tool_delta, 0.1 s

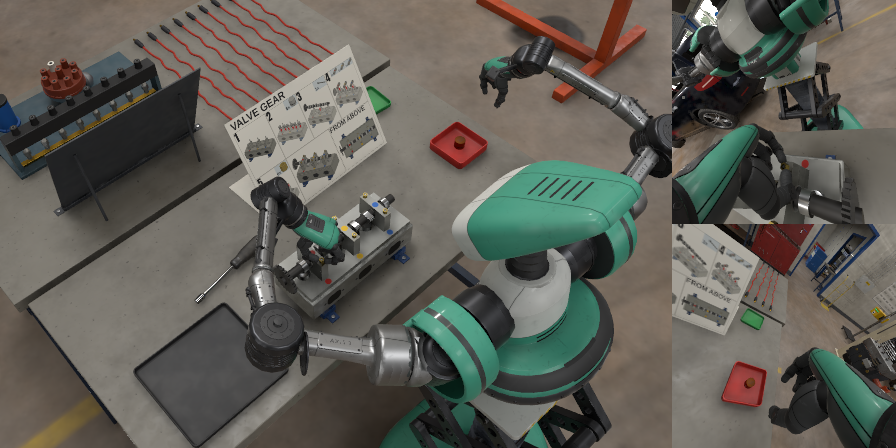R 363 1155 1271, 0 100 0, -43 0 90, 23, tips 15 21 125, 15 73 125, 6 44 74, -10 40 66, -21 39 59. L -52 1251 848, 0 100 -1, -98 0 18, 4, tips 18 -33 107, 19 -58 109, 7 -45 63, -10 -42 56, -22 -42 51. Base. Camera 1404, -1 80 61, 100 2 0

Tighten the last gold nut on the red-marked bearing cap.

R501499499500500500499t500500500i500500500m500500500r500500499l501500500 L501502500500500446506t500504500i499495500m500501505r500502503l501502503 B500500500
